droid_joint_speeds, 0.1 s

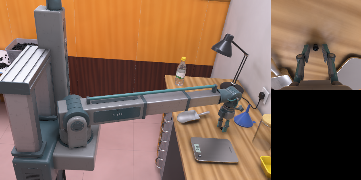R joints -18 89 210 163 0 -89 -2, 843 253 187, 0 0 -100, 34 -94 0, 35. Torso joints 516. Base. Camera 255 -928 1147, 5 85 -53, 100 -1 8

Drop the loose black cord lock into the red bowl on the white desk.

[0.00, 0.00, 0.000, 0.000, 0.00, 0.00, 0.00, 0.85, 0.000, 0.000, 0.000, 0.00]
